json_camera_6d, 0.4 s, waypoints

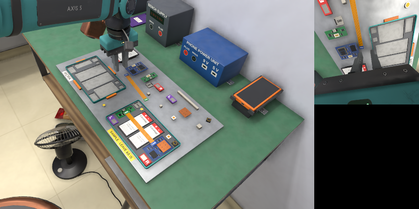R -125 -133 779, -8 65 75, -78 43 -45, 23. Camera 561, 8 -65 -75
{"arm": {"position": [-0.125, -0.133, 0.779], "rotation": [0.618, 0.624, -0.478, -0.782, 0.426, -0.455], "gripper": 0.023}}

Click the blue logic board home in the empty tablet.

{"arm": {"position": [-0.087, -0.162, 0.812], "rotation": [0.629, 0.621, -0.468, -0.773, 0.436, -0.461], "gripper": 0.023}}
